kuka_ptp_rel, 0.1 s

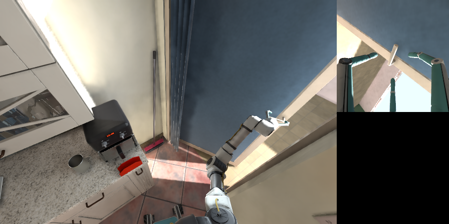R joints 48 24 46 86 -28 -66 2, 467 -908 1094, 34 -83 -44, 17 -41 90, 105, tips 0 -59 199, 51 29 199, -51 29 199. Torso joints 352. Base. Head -14 49. Camera 84 -30 1874, 63 -16 -76, -25 -97 0

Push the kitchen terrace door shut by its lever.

GRIP(105.4)
